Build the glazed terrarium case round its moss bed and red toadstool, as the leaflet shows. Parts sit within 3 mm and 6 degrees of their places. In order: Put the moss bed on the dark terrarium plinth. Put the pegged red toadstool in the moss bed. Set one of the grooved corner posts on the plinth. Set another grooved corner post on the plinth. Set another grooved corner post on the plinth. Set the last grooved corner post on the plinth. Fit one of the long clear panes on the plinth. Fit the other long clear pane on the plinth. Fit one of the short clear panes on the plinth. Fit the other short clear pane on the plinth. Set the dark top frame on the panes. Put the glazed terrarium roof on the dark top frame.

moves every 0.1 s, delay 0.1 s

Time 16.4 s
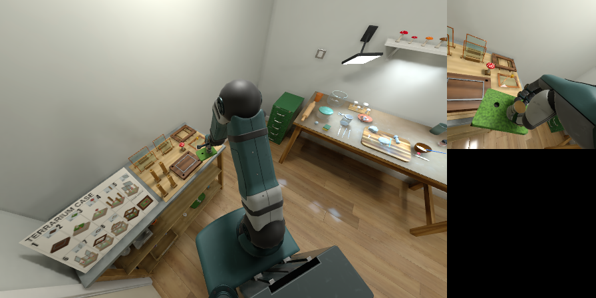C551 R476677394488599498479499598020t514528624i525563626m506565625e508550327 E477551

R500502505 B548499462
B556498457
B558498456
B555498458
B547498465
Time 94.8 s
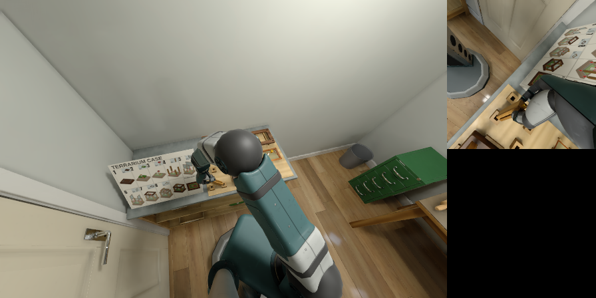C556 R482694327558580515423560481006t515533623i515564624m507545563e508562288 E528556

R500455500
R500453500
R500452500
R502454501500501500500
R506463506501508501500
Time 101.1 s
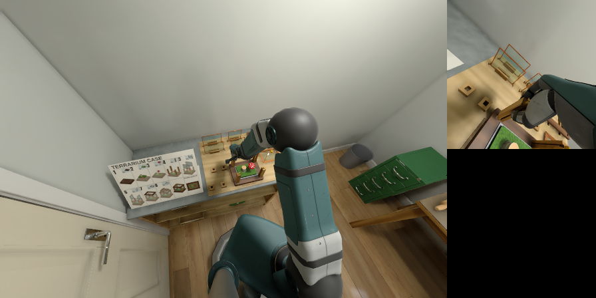C556 R514694362500600494476506597006t516533623i516563624m507545563e534561300 E528556

R500503500
R500503500500500500500
R500503500
R500504500
R500504500
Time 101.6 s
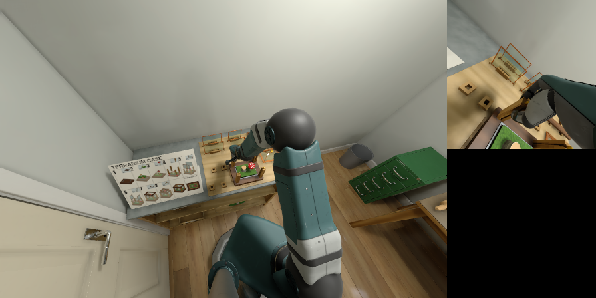C556 R514695363501600495476505597006t516533623i516563624m507545563e534562301 E528556

R500506499
R500509499
R500511499
R500514498
hold
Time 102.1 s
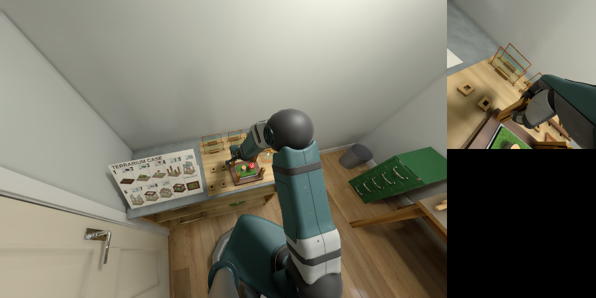C556 R514696364500600496476504597007t516531624i516561624m507546561e534563303 E528556

hold
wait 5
R500506498
R500500499
R500498500
R500498500
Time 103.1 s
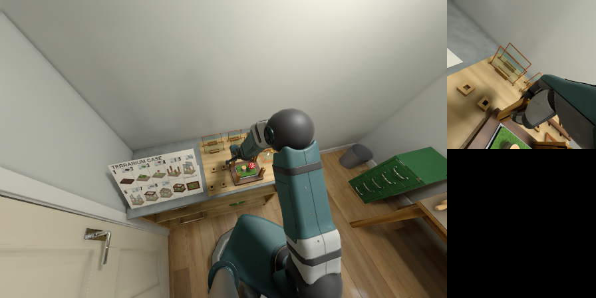C556 R514695363501600495476505597007t516532623i516562624m507545562e534562301 E528556

R500497500
R499496500
R499496500
R500497500
hold
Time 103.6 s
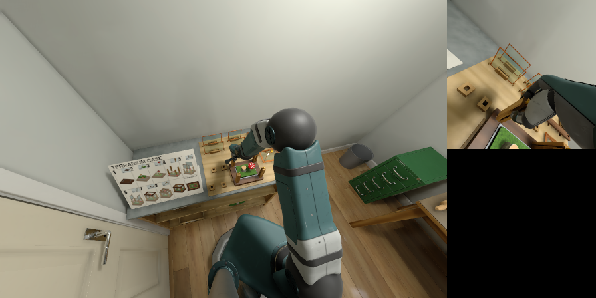C556 R514694363501600495476505597007t516532623i516562624m507545562e534561301 E528556

hold
hold
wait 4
R501499498505500501500
R501498495508500502500
R501499496506500502500
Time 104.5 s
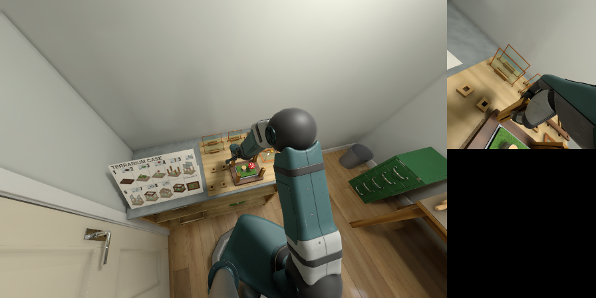C556 R514694363500600499476501597007t516532623i516562624m507545562e534561300 E528556

R500501499
R500503500
R500504500
R500504500
R500503500
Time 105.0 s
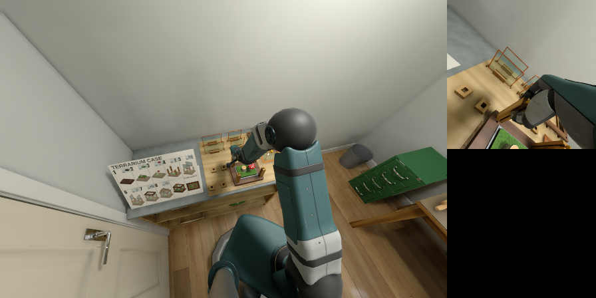C556 R514695363498600503476497597007t516532623i516562624m507545562e534562301 E528556

R500504500
R500505500
R500505499
R500506499
R500507500
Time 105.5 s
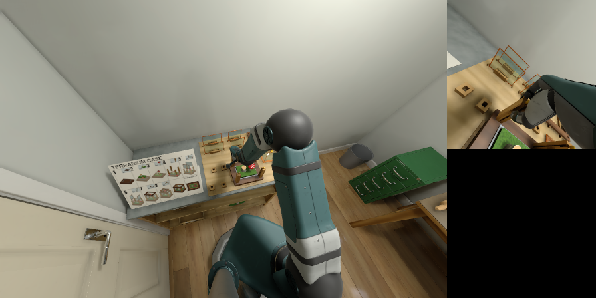C556 R514697362498600503476497597007t516532623i516562624m507545562e534564303 E528556

R500506500
R500504500
hold
hold
hold
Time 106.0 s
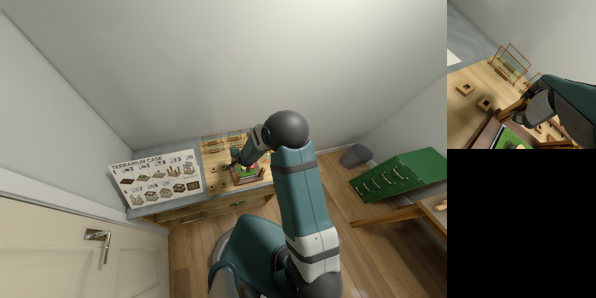C556 R514699363498600503476497597007t516532623i516562624m507545562e533565304 E528556

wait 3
Rt500505499i500496499
Rt500499500i500499500
Rt500498500i500502500
Rt500496500i500504500
hold
Rt500497500
Rt500497500i500502500m500499505
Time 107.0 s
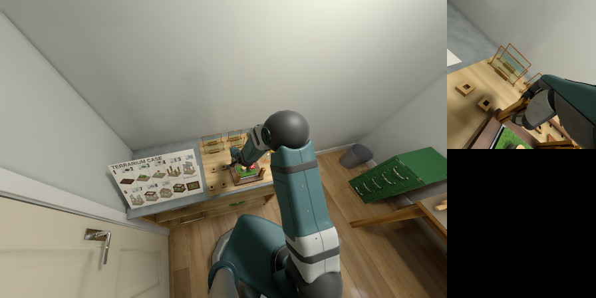C556 R514699363498600503476497597013t516528624i516566624m507545563e533565304 E528556

Ri500503501m500499506
Rt499497501m500500506
Rm500500505
Rm500501505
Ri499500500m500500503
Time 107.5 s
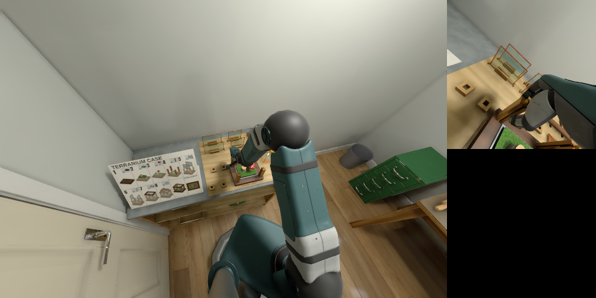C556 R514699362498600503476497597018t515524625i516569625m507544570e533565304 E528556

hold
R500498499m500499501
R500494499i500501500
R500488500m500500502
R500478500
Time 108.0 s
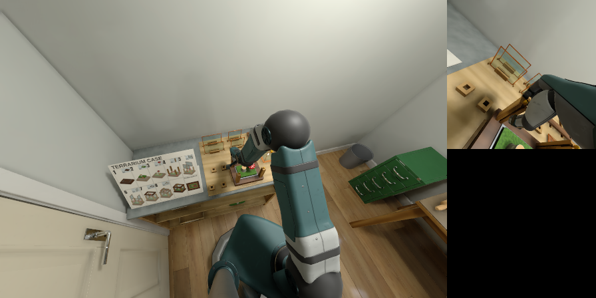C556 R514698362498600503476497597018t515524625i515569625m507543573e534563302 E528556

R498470502t500506500i500495500
R492470508i500495500
R483476518499499501500i500495500
R471491531498499502500t500505499i500496499
R461504541498500503500t500501500i500499500
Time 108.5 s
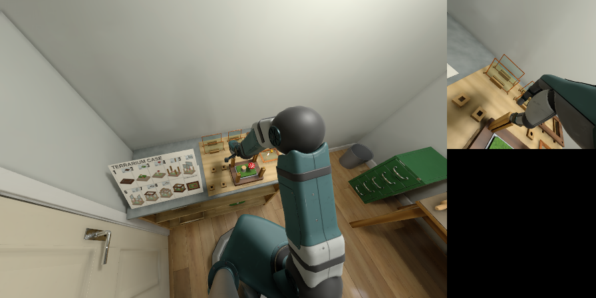C556 R507685370497600501475498597010t515530625i515565625m507544574e533558298 E528556

R457510544498500504500
R458509543499500504500
R461508540499500503500t500499500
R466509534499501503500
R476511524
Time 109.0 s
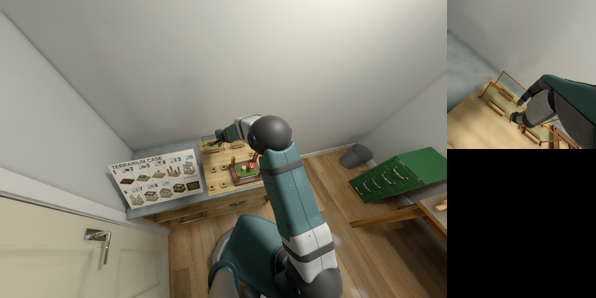C556 R487689390492600498475500597010t515530625i515565625m507544574e524576307 E528556

R487511513
R495507505501500501500
R499502501
hold
R500500499500500500500
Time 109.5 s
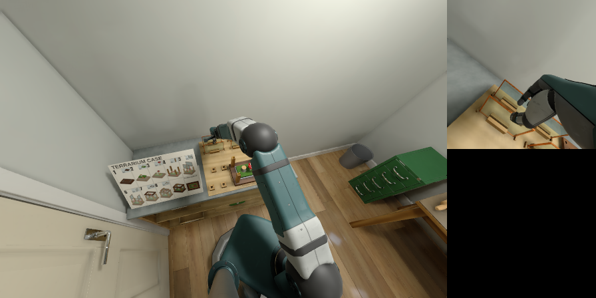C556 R482693395490599498476500597010t515529625i515565625m507544574e522581309 E528556

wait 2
R501507500
R501515500
R501518500
R501517500
R501514500
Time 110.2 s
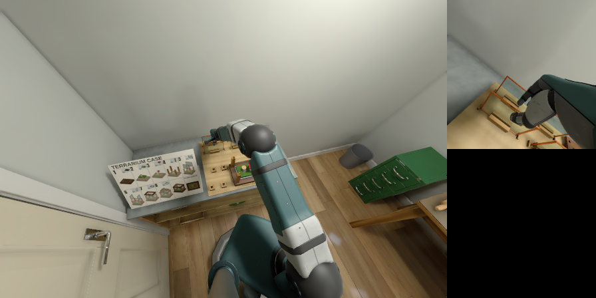C556 R482699395490599498476500597010t515529625i515565625m507544574e521585311 E528556

R500510500
R500506500
hold
hold
Rt500506500i500495500
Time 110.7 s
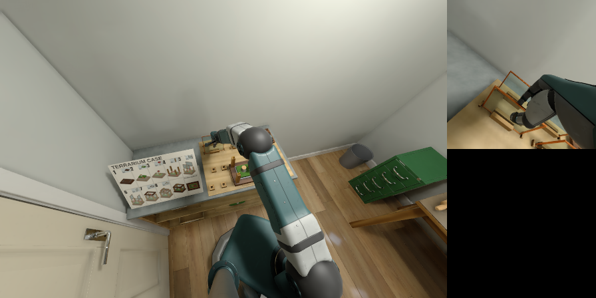C556 R482702395490599498476500597010t515529625i515565625m507544574e521588312 E528556

hold
Ri500495500
Rt500505500i501494500
Rt500505500i501495500
Rt500505500i501494500
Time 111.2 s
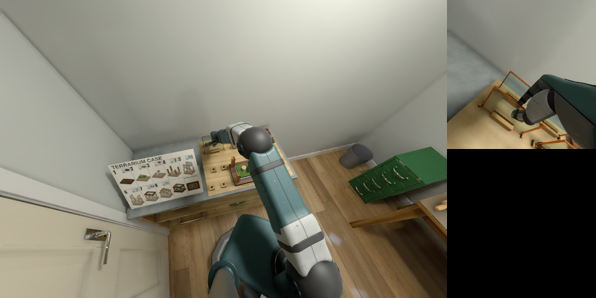C556 R482702395490599498476500597000t515537625i516557626m507544574e521588312 E528556

Rt500505500i501494500
Rt500503500i500496500
Rt501505498i501495498m500500499
Rt501509496i501492496m500500497
Rt501511495i502490495
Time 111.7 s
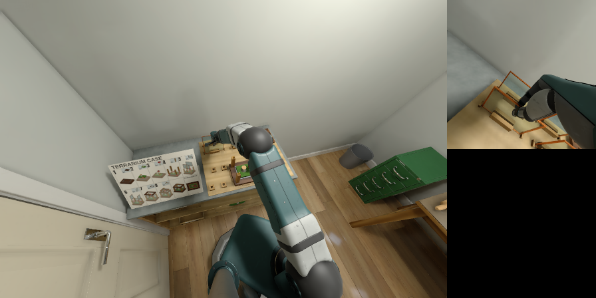C556 R482702395490599498476500597000t515540624i517554626m507544573e521588311 E528556

Rm500500497
Ri502489496m500500497
Rt501510497m500500497
Rm500500497
R500498500
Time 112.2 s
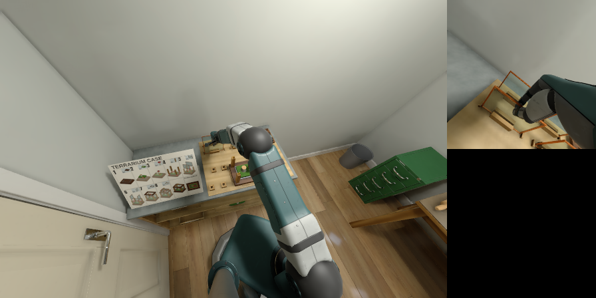C556 R482702395490599498476500597000t515540624i517553625m507544568e521588311 E528556

R500489500m500500497
R500479499
R500469499
R500463499499500500500m500500497
R500457500
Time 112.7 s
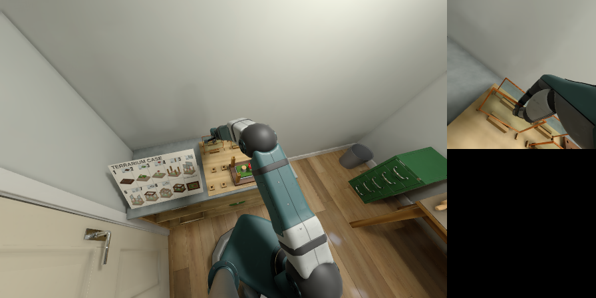C556 R482690395490599498476500597000t515541624i517553625m507544565e522579308 E528556

R501453500
R500450500
R500450500
R500450500
R500450500
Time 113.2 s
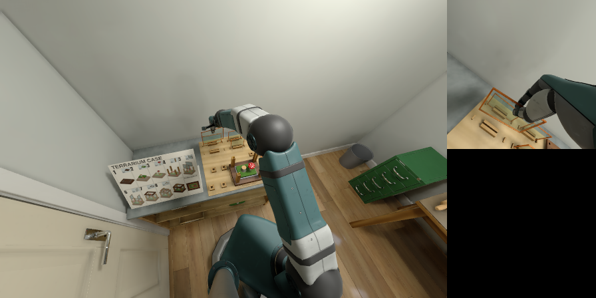C556 R482665395490599497476500597000t515541624i517553625m507544563e526564300 E528556

R500450500
R500450500
R500451498
R499453494
R495464477500498500500
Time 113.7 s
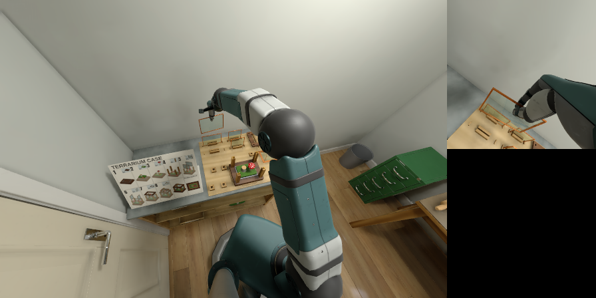C556 R482638394490599497476500597000t515541624i517553625m507544563e529554292 E528556

R492477459500496500500
R490488445500494500500
R489496439500493500500
R488501438499493500500
R487502438499492500500
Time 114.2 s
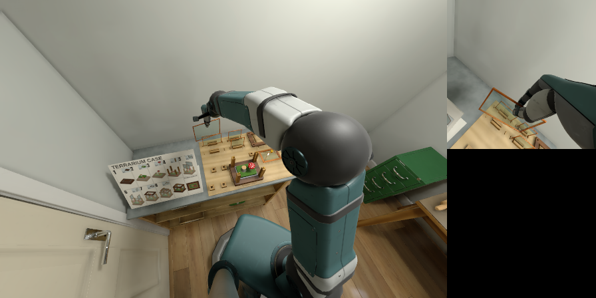C556 R477632367490599497466499594000t515541624i517553625m507544563e532540273 E528556

R487501437499491500500
R487501436499491500500
R486501436499490500500
R486501436499489500500
R486501437499489500500
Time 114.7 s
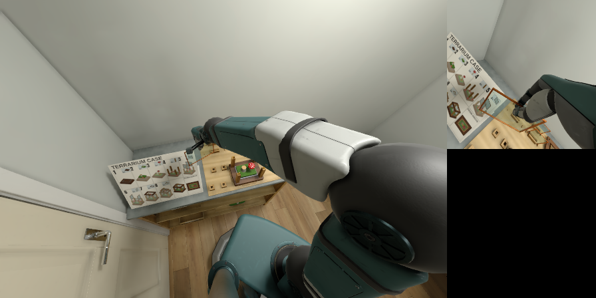C556 R472633334491600496451500587000t515541624i517553625m507544563e538532254 E528556

R486500436499488500500
R486500435499487500500
R486502436499486500500
R486508440499487500500
R488515448499488500500
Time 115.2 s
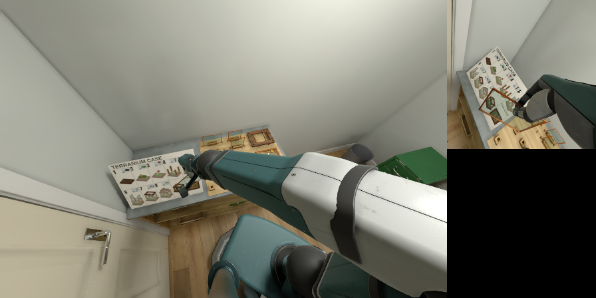C556 R465635299493600494431500572000t515541624i517553625m507544563e546530241 E528556

R491528466499492500500
R494539484
R496544494499499500500
R498543497
R500535498
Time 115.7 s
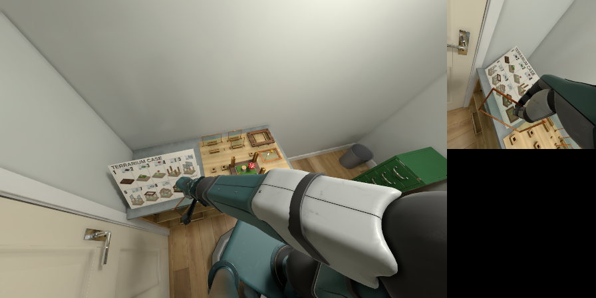C556 R464653293494600492427501568000t515541624i517553625m507544563e535532248 E528556

R500525499
R500513500
hold
hold
hold
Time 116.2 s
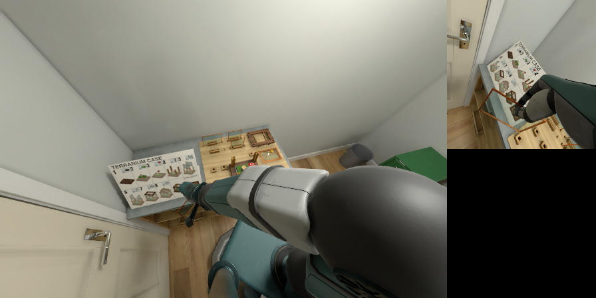C556 R463660293493599492427500568000t515541624i517553625m507544563e529534252 E528556

hold
R500500500
Rt502510496m500501499 B501500494
B503500482
B506500468
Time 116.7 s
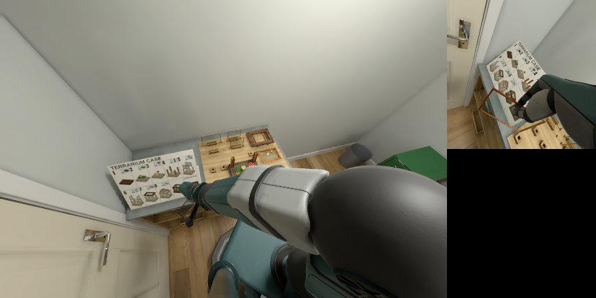C556 R464660293494600493427500568000t515541624i517553625m507545563e529534252 E528556

B509500458
R501500501 B510500450
B511500442
R501499500 B512499434
B514499428
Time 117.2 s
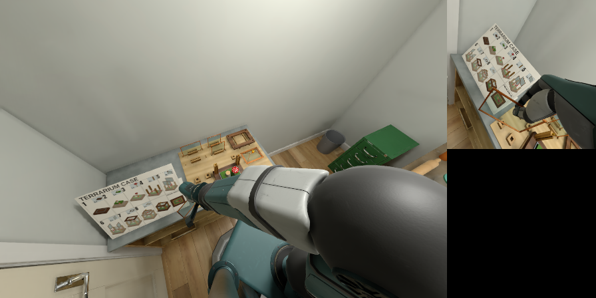C556 R464660293494600493427500568000t515541624i517553625m507545562e529534251 E528556

B514499426
B514499426
B512499428
B512499431
B511499437
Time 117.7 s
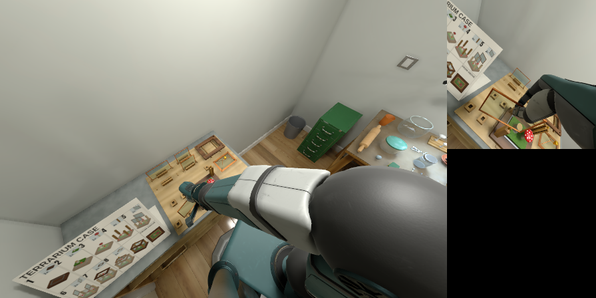C556 R464660293494600492427500568000t515541624i517553625m507545562e530534252 E528556

B509499446
B507499456
B505499467
R500500499 B503499479
hold
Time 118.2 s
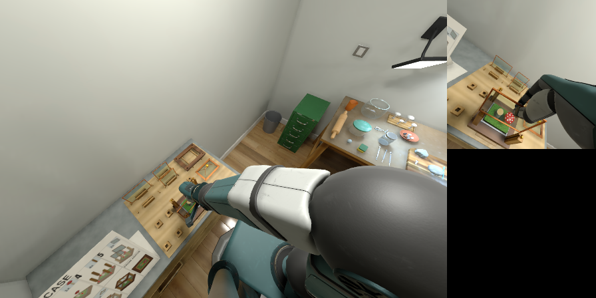C556 R464660293493599492427500568000t515541624i517553625m507545562e529534252 E528556

R499500499
hold
hold
hold
hold
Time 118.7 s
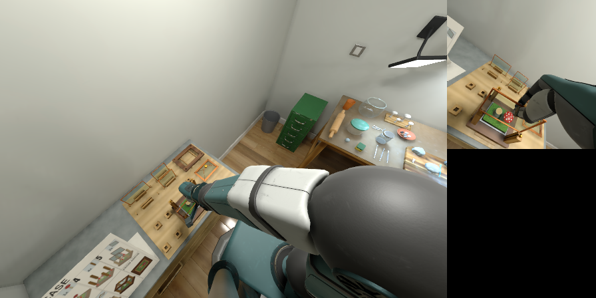C556 R463660293493599492427500568000t515541624i517553625m507545562e529534252 E528556

hold
R504504505502501501500 B500500500
R508508509503502502500
R507511508t503510497
R503511504501501501500
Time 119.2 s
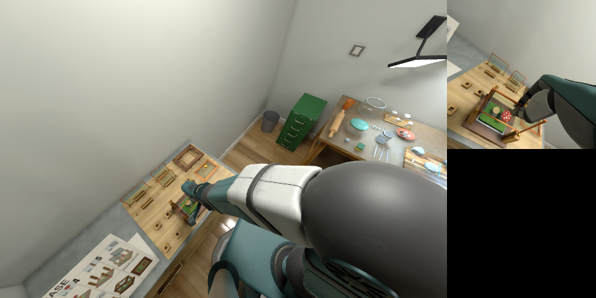C556 R465663295492600495428497570000t515540624i517553625m507545562e528535254 E528556

R501508501
hold
hold
hold
hold
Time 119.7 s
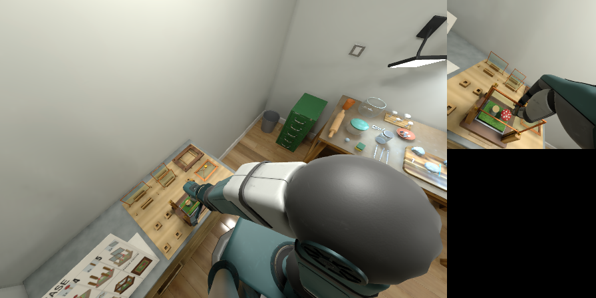C556 R466665296491599495428497570000t516540624i517553625m507545562e526536256 E528556

hold
hold
R500501500501500501500
R500503500
R500505500
R500505500
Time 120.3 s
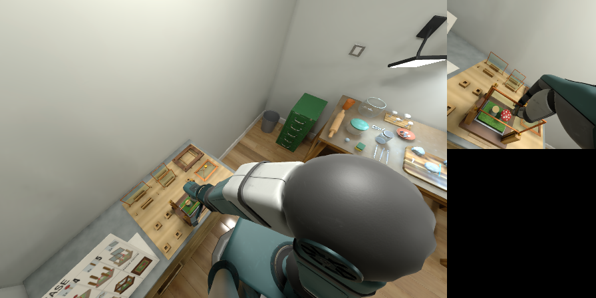C556 R465666296490599496428496570000t516540624i517553625m507545562e525536257 E528556

R500505500
R500504500
R500503500
R500503500
R500504499
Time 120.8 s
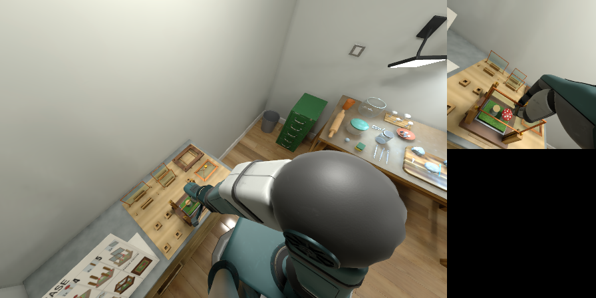C556 R465668296490599496428496570000t516540624i517553625m507545562e523537258 E528556

R500504500
R501504500
R501503500
R500503500
R500504500
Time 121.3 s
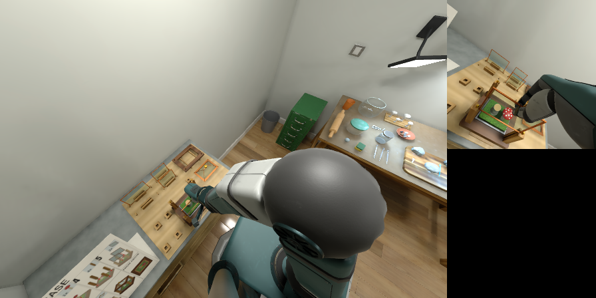C556 R466670296490599496428496570000t516540624i517553625m507545562e521538259 E528556

hold
hold
hold
hold
hold
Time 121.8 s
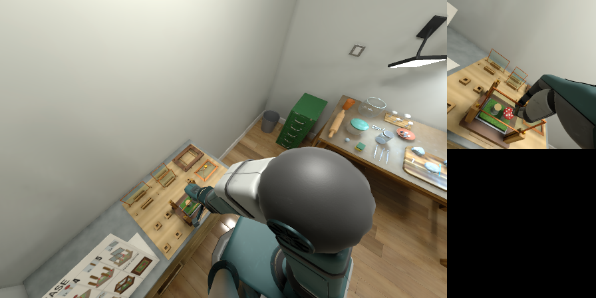C556 R465671296490599496428496570000t516540624i517553625m507545562e520539260 E528556

R500504499
R500508499
R499513499500499500500
R499517500501499500500
R500521500
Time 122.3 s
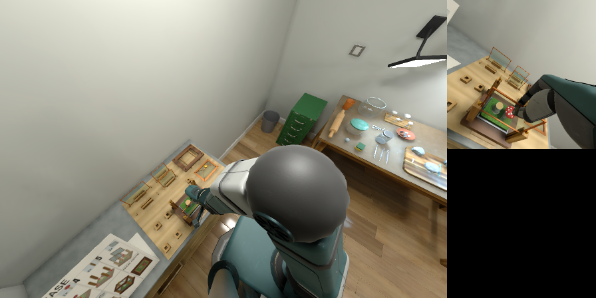C556 R465678295490599497428495569000t516540624i517553625m507545562e516542263 E528556

R501524499
R501526499
R500525500
R500523500
R500520500
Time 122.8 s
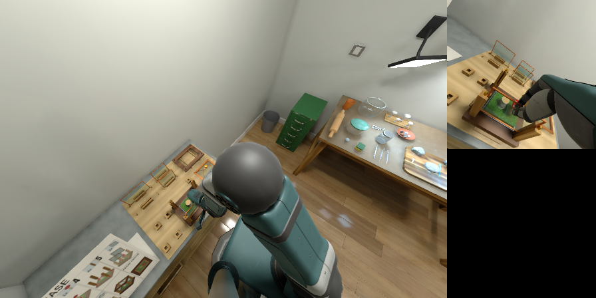C556 R465689295490599497428495569000t516540624i517553625m507545562e505552271 E528556

R501517500
R500513500
R500509500
R500506499
hold
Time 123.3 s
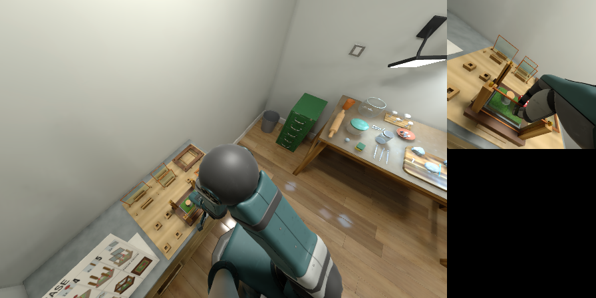C556 R465696295490599497428495569000t516540624i517553625m507545562e501558275 E528556

hold
R501501500
hold
hold
R500500500
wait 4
R500500500
hold
hold
Rt501510497
Rt501505499i501495499
Rt500499500i500501500
Rt500497500i499502500
Rt500495500i499504500
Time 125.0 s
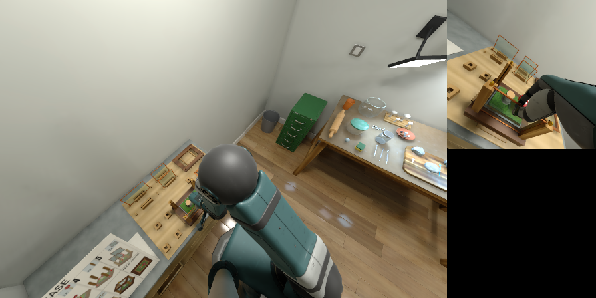C556 R465696295490599497428495569000t515539624i517555626m507545562e501558275 E528556

Rt500490500i499510500m500499503
Rm500499504
Rt500494500m500499508
Ri499502500m499500505
hold
